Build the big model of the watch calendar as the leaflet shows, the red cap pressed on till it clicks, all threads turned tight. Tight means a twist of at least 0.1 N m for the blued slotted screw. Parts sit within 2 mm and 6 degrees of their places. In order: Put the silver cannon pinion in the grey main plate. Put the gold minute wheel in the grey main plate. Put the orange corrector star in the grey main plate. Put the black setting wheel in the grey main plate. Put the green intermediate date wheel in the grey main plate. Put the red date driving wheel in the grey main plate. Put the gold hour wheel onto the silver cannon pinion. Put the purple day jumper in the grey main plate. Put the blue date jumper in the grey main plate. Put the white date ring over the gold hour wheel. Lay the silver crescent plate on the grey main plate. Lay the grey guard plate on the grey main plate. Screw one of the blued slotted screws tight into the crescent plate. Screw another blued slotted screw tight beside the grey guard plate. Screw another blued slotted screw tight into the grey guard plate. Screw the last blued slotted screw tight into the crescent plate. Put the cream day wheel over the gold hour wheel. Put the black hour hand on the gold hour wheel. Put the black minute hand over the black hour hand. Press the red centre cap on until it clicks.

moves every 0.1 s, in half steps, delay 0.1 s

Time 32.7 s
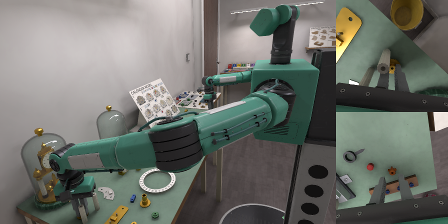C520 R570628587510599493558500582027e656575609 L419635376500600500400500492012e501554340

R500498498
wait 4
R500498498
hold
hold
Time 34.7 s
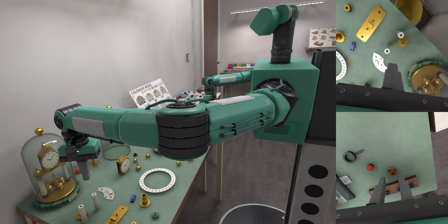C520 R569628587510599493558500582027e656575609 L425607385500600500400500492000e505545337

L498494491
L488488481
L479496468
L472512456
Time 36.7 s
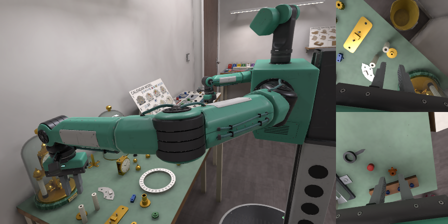C520 R569628587510599493558500582027e656575609 L418612375500600500400500492026e504548338

L502528500
L502528500
L502528499
L502526500
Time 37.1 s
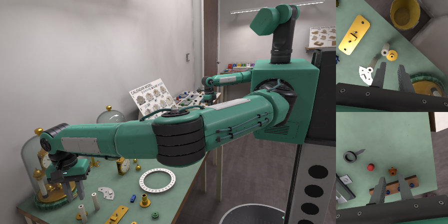C520 R569628587510599493558500582027e656575609 L418619376500600501400500492026e503550338

L502528500
L502528500
L502528499
L502528499
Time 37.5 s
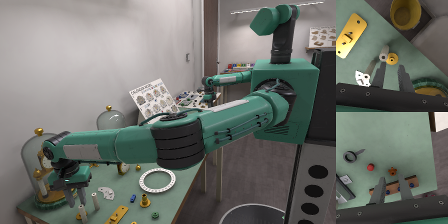C520 R569628587510599493558500582027e656575609 L418626375500600501400500492026e503552339

L502528500e491506510
L502528500e491500512
L502528500e491508510
L502526499e494514507
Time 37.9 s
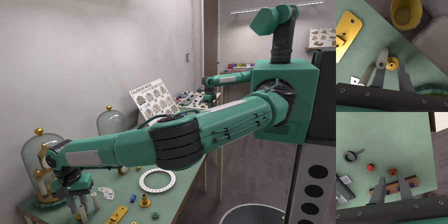C520 R569628587510599493558500582027e656575609 L418632376500600500400500492026e502553340

L502516499e494508507
L502504499
hold
L502498499500500500474
L502498500
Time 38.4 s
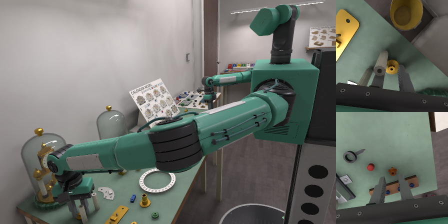C520 R569628587510599493558500582027e656575609 L418635375500600501400500492026e501554340

hold
hold
hold
hold
L502476499
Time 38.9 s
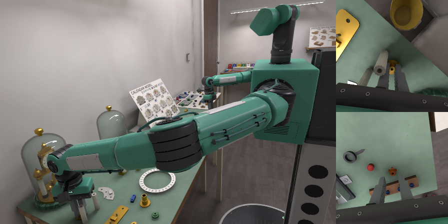C520 R569628587510599493558500582027e656575609 L418635376500600501400500492011e501554341

L502450500
R504498501 L504418501
L505400503
L518398521
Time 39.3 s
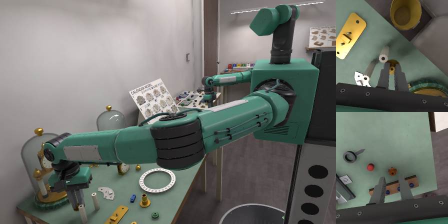C520 R569628587510599493558500582027e656574609 L418620376500600501400500492011e503550338

L533412543
L549430570e504470499
L561446587
L569456597
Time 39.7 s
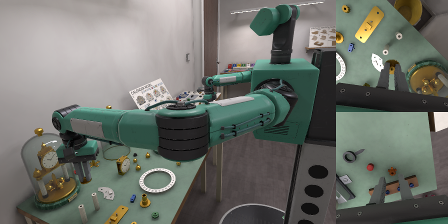C520 R569628587510599493558500582027e656574609 L426605387500600500400500492011e505545337

L570466600
L572474600
L572478600e483480527
L571480602e479476534
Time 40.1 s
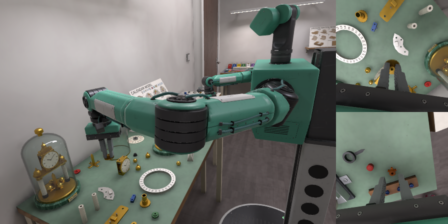C520 R569628587510599493558500582027e656574609 L441599408500600500400500492011e504542338

L573482605e475478541
L573484605e471480549
L573486603e470480556
L573488603e471476559
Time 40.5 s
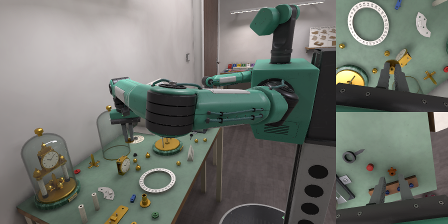C520 R570628587510599493558500582027e656574609 L458595434500600500400500492011e498536349

L572490600500498500500
L572490600
L571492602
L571492602e474476588
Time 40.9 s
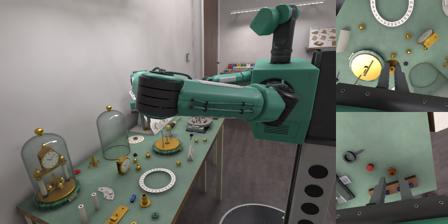C520 R570628587510599493558500582027e656574609 L472593453500600499400499491011e494532360

L572494600e479474594
L572494600e482478599
L571496602e485484603
L572498600e490486607
